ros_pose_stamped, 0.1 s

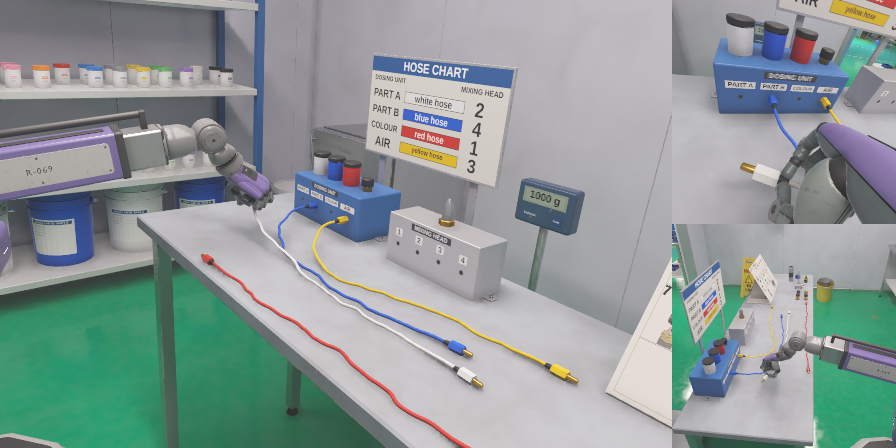R 686 158 61, 0 39 -92, 96 -25 -11, 0, tips 17 38 104, 19 56 103, 7 33 71, -8 29 65, -17 31 58. Base. Camera 455 -1111 479, 32 89 -33, 95 -31 6
pose: {position: {x: 0.6858, y: 0.1578, z: 0.0610}, orientation: {x: -0.780, y: -0.593, z: -0.119, w: 0.160}}
gripper: {position: 0.0000}
thumb: {thumb_x: 0.0172, thumb_y: 0.0376, thumb_z: 0.1039}
index: {index_x: 0.0192, index_y: 0.0556, index_z: 0.1034}
middle: {middle_x: 0.0068, middle_y: 0.0330, middle_z: 0.0715}
ring: {ring_x: -0.0077, ring_y: 0.0288, ring_z: 0.0653}
little: {little_x: -0.0168, little_y: 0.0307, little_z: 0.0576}
base: {forward: 0.0000, left: 0.0000, turn_left: 0.000}

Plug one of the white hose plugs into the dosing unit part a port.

pose: {position: {x: 0.6956, y: 0.1677, z: 0.0623}, orientation: {x: -0.828, y: -0.527, z: -0.130, w: 0.144}}
thumb: {thumb_x: 0.0182, thumb_y: 0.0440, thumb_z: 0.1009}
index: {index_x: 0.0202, index_y: 0.0490, index_z: 0.0995}
middle: {middle_x: 0.0068, middle_y: 0.0328, middle_z: 0.0704}
ring: {ring_x: -0.0080, ring_y: 0.0290, ring_z: 0.0639}
little: {little_x: -0.0160, little_y: 0.0307, little_z: 0.0580}
base: {forward: 0.0001, left: 0.0001, turn_left: 0.000}
